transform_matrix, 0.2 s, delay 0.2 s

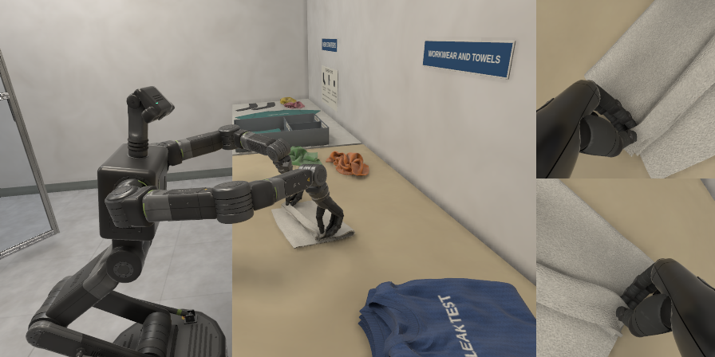R 654 -144 833, -27 -6 -96, 93 23 -27, 0, tips 15 43 123, 16 61 126, 3 55 126, -13 50 122, -27 52 110. L 580 96 830, -34 -2 -94, -94 -5 34, 0, tips 15 -39 125, 21 -54 126, 5 -54 126, -12 -47 121, -28 -49 109. Base. Camera 389 -1172 1458, 8 92 -37, 99 -11 -6
right matrix: -0.235 0.934 -0.268 0.654 0.972 0.227 -0.062 -0.144 0.003 -0.275 -0.962 0.833; gripper: 0.000; thumb: 0.015 0.043 0.123; index: 0.016 0.061 0.126; middle: 0.003 0.055 0.126; ring: -0.013 0.050 0.122; little: -0.027 0.052 0.110
left matrix: 0.058 -0.939 -0.340 0.580 -0.998 -0.054 -0.020 0.096 0.000 0.340 -0.940 0.830; gripper: 0.000; thumb: 0.015 -0.039 0.125; index: 0.021 -0.054 0.126; middle: 0.005 -0.054 0.126; ring: -0.012 -0.047 0.121; little: -0.028 -0.049 0.109
base: 0.000 0.000 0.000

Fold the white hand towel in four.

right matrix: -0.228 0.929 -0.291 0.634 0.974 0.219 -0.063 -0.148 0.005 -0.298 -0.955 0.833; thumb: 0.019 0.072 0.107; index: 0.019 0.039 0.117; middle: 0.004 0.045 0.120
left matrix: 0.057 -0.939 -0.340 0.563 -0.998 -0.054 -0.018 0.093 -0.001 0.340 -0.940 0.830; thumb: 0.020 -0.076 0.105; index: 0.019 -0.032 0.116; middle: 0.005 -0.043 0.121
